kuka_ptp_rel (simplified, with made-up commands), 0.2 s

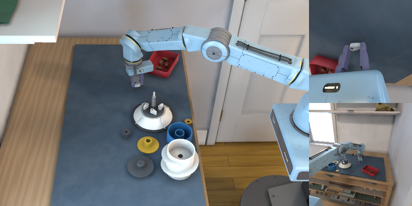R joints 20 73 -3 36 -18 88 23, 727 -233 45, -3 9 -99, 95 32 0, 25. Torso joints 529. Base. Camera 732 1052 1158, -5 -72 -69, -100 4 4

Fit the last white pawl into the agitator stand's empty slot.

PTP_REL {A1 -1.82, A2 -6.63, A3 -1.01, A4 10.02, A5 3.56, A6 -5.05, A7 10.55}
GRIP(0.0)
